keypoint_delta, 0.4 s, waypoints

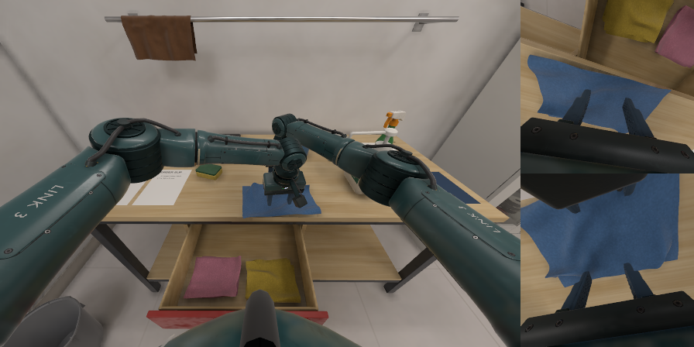R 72 414 496, -1 100 0, -100 -1 -5, 55. L 62 414 387, -3 98 22, -99 -1 -11, 55. Base. Head 0 38. Camera 1217, 0 62 79, 100 0 0

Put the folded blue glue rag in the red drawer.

R486508501499501505500501492 L512509500501500498501498501 B500500500
